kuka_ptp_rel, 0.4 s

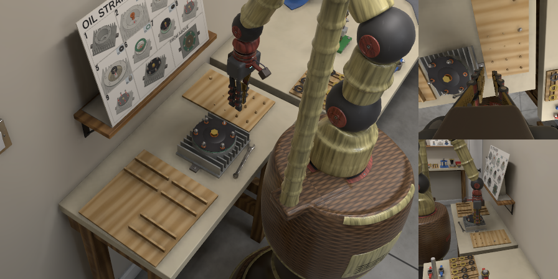R joints -13 -6 45 117 2 24 -6, 383 88 105, 0 1 -100, 31 -95 -1, 20. Torso joints 262. Camera -601 755 1329, 56 -32 -77, -47 -88 3

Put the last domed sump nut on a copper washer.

PTP_REL {A1 9.25, A2 7.91, A3 -0.84, A4 -8.96, A5 0.20, A6 1.78, A7 -14.72}
